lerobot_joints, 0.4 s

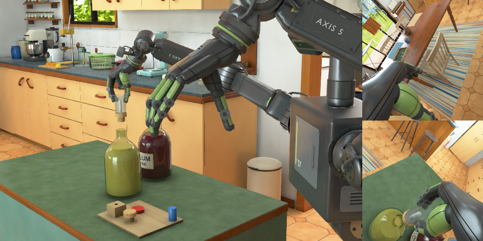R joints 120 58 -100 54 -106 81 -148, 563 -575 341, 1 1 -100, 77 -63 0, 29, tips 12 23 124, 24 67 125, 7 68 125, -10 43 56, -22 41 51. L joints -6 123 40 91 114 -83 22, 421 371 463, 0 0 -100, -100 0 0, 96, tips 15 12 123, 21 -106 124, 4 -106 125, -13 -107 122, -28 -104 102. Torso joints 395. Base. Camera 506 1123 643, -9 -97 -22, -100 9 -2
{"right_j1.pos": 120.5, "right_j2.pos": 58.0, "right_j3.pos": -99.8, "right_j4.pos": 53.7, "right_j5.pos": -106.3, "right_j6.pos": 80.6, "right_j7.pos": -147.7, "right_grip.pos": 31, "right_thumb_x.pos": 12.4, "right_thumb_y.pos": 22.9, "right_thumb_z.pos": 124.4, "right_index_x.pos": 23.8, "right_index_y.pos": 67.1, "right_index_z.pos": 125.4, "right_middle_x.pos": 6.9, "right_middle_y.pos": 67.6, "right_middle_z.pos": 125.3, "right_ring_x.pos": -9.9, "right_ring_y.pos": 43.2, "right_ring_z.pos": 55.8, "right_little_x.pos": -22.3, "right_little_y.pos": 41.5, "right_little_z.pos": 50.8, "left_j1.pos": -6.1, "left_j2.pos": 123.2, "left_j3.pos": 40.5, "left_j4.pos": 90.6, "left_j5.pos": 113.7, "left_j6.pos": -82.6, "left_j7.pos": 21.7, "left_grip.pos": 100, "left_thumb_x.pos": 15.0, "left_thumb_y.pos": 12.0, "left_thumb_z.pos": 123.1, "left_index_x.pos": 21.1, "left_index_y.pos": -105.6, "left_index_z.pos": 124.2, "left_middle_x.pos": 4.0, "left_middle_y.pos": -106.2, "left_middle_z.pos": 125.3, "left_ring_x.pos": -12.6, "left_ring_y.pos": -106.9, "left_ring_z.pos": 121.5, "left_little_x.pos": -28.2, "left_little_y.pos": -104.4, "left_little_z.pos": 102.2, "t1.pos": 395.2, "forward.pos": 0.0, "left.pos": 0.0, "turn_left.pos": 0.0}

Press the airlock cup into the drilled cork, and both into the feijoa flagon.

{"right_j1.pos": 120.4, "right_j2.pos": 59.0, "right_j3.pos": -99.6, "right_j4.pos": 56.8, "right_j5.pos": -106.5, "right_j6.pos": 80.9, "right_j7.pos": -144.8, "right_grip.pos": 15, "right_thumb_x.pos": 13.9, "right_thumb_y.pos": 41.4, "right_thumb_z.pos": 120.2, "right_index_x.pos": 22.4, "right_index_y.pos": 58.5, "right_index_z.pos": 123.2, "right_middle_x.pos": 6.6, "right_middle_y.pos": 58.7, "right_middle_z.pos": 122.3, "right_ring_x.pos": -10.0, "right_ring_y.pos": 43.4, "right_ring_z.pos": 55.6, "right_little_x.pos": -22.0, "right_little_y.pos": 41.5, "right_little_z.pos": 50.7, "left_j1.pos": -6.1, "left_j2.pos": 123.2, "left_j3.pos": 40.5, "left_j4.pos": 90.6, "left_j5.pos": 113.7, "left_j6.pos": -82.6, "left_j7.pos": 21.7, "left_grip.pos": 100, "left_thumb_x.pos": 15.0, "left_thumb_y.pos": 11.9, "left_thumb_z.pos": 123.1, "left_index_x.pos": 21.1, "left_index_y.pos": -105.6, "left_index_z.pos": 124.2, "left_middle_x.pos": 4.0, "left_middle_y.pos": -106.2, "left_middle_z.pos": 125.3, "left_ring_x.pos": -12.6, "left_ring_y.pos": -106.9, "left_ring_z.pos": 121.5, "left_little_x.pos": -28.2, "left_little_y.pos": -104.3, "left_little_z.pos": 102.2, "t1.pos": 395.2, "forward.pos": -0.1, "left.pos": 0.0, "turn_left.pos": 0.0}
